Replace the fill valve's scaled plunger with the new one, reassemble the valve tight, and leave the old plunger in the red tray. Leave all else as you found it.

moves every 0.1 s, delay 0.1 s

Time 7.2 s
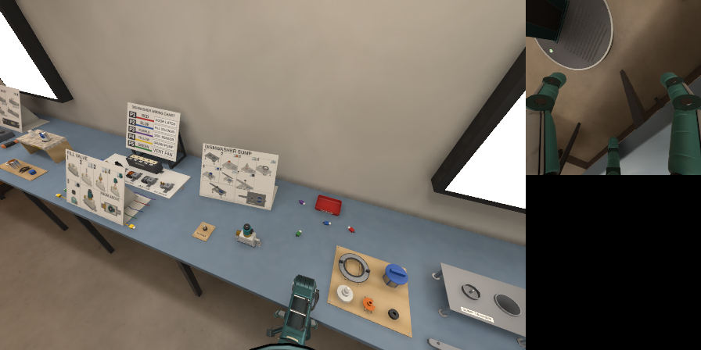C542 R527734299500600500525500597148t500416653i573542653m427542653e509650260 E514542

hold
R501498499503502502500t500506500i495497500m505497500
R503496496508506506500t500512500i490494500m510494500
R504494494512510508500t500511500i490494500m510494500
R504493494513511507500t500509500i491495500m509495500
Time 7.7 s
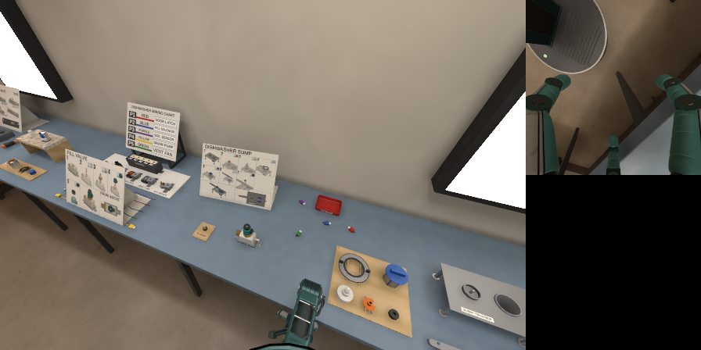C542 R527733298494600508531494595134t500425653i565538653m435538653e509651256 E514542

R503491495513511506500t500506500i491495500m509495500
R502490497512512505500t500505500i491495500m509495500
R501487499511514504500t500505500i491495500m509495500
R501484500510515502500t500507500i491495500m509495500
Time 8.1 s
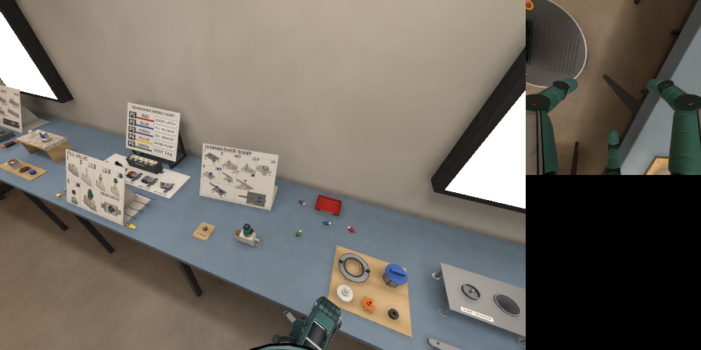C542 R528729297489595528549480585112t500433653i554531653m446531653e506652247 E514542

R500482502508516500500t500508500i491495500m509495500
R499480503507517499500t500508500i490494500m510494500
R499478505505518499500t500508500i490494500m510494500
R499477507502518499500t500508500i490494500m510494500
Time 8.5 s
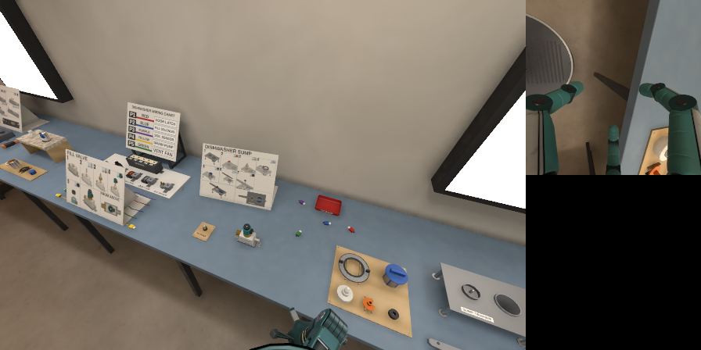C542 R529720299498591541568471568089t500443653i543525653m457525653e500653239 E514542

R501478509500518499500t500508500i489494500m511494500
R504480509500519499500t500509500i489494500m511494500
R507482509500518500500t500512500i489494500m511494500
R510484509500518501500t500512500i495497500m505497500
